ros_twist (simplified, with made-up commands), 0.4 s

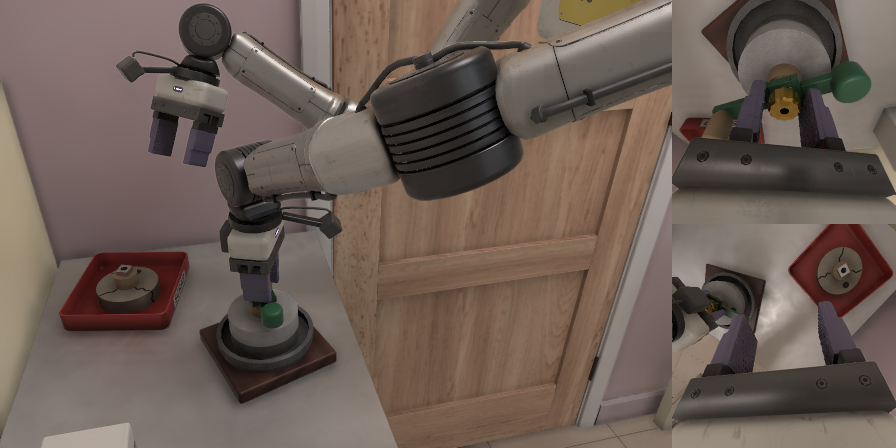R 564 -289 283, 37 29 -88, 61 -79 -1, 62. L 484 -140 131, 0 0 -100, 46 89 0, 36. Base. Camera 592 510 611, -28 -82 -51, -95 32 0

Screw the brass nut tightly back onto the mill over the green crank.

right_twist: {linear: {x: 0.000, y: 0.000, z: 0.000}, angular: {x: 0.00, y: 0.00, z: 0.00}}
right_gripper: {position: 0.062}
left_twist: {linear: {x: -0.001, y: 0.001, z: 0.001}, angular: {x: 0.00, y: 0.00, z: 2.06}}
left_gripper: {position: 0.036}
cmd_vel: {linear: {x: 0.000, y: 0.000}, angular: {z: 0.000}}
